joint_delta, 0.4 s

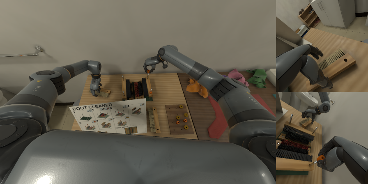R joints 53 36 -55 76 87 -55 -40, 636 -43 184, 1 4 -100, 24 97 4, 10, tips 17 32 123, 25 59 125, 6 58 124, -14 43 56. L joints 53 45 -81 36 -89 88 -12, 514 380 48, 10 -2 -99, 97 -21 10, 86, tips 17 5 124, 28 -98 125, 6 -98 125, -13 -40 67. Torso joints 784. Base. Head 4 60. Camera 117 5 742, 50 3 -87, 7 -100 0

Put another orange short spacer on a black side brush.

R504490504477516487492490t502513496i499492497m500496498r500500500 L500500500499500500500501t500500500i500500500m500500500r500500499 B500500500
